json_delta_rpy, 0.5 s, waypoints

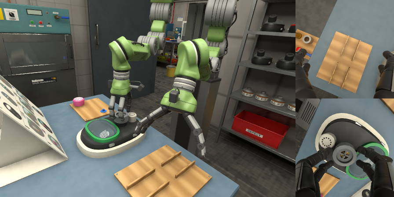R 522 124 99, 0 0 -100, 75 66 0, 57, tips 18 -36 146, 18 36 146, -18 36 146, -18 -36 146. L 537 418 146, 41 20 -89, 43 -90 0, 126, tips 18 90 136, 18 -90 137, -18 -90 136, -18 90 137. Base. Camera 819 675 435, -57 -72 -39, -80 59 6

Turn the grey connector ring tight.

{"right": {"position": {"x": -0.4, "y": 0.6, "z": 0.4}, "rotation": {"roll": 0.0, "pitch": 0.1, "yaw": 64.7}, "thumb": {"thumb_x": 0.0, "thumb_y": -0.2, "thumb_z": 0.0}, "index": {"index_x": 0.0, "index_y": 0.4, "index_z": 0.0}, "middle": {"middle_x": 0.0, "middle_y": -0.1, "middle_z": 0.0}, "ring": {"ring_x": 0.0, "ring_y": -0.3, "ring_z": 0.0}}, "left": {"position": {"x": 0.0, "y": 0.1, "z": -0.1}, "thumb": {"thumb_x": 0.1, "thumb_y": 0.0, "thumb_z": 0.0}, "index": {"index_x": 0.0, "index_y": 0.0, "index_z": 0.1}, "middle": {"middle_x": 0.0, "middle_y": 0.0, "middle_z": 0.1}, "ring": {"ring_x": 0.0, "ring_y": -0.1, "ring_z": 0.1}}}
